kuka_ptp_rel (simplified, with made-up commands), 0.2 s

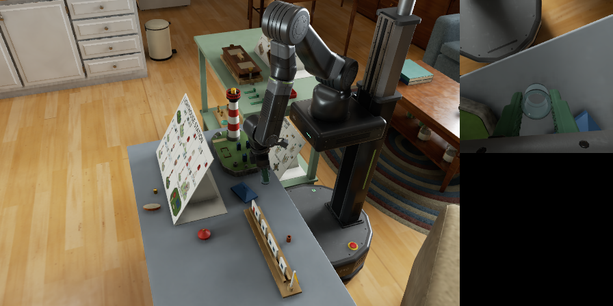R joints -27 58 106 19 25 -154, 375 128 792, -18 6 -98, 29 96 0, 31. Torso joints 530. Base. Camera 814 1058 1739, -24 -74 -63, -95 31 -1

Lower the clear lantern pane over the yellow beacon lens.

PTP_REL {A1 1.77, A2 -6.59, A3 2.17, A4 -2.70, A5 4.25, A6 2.77}
GRIP(28.0)
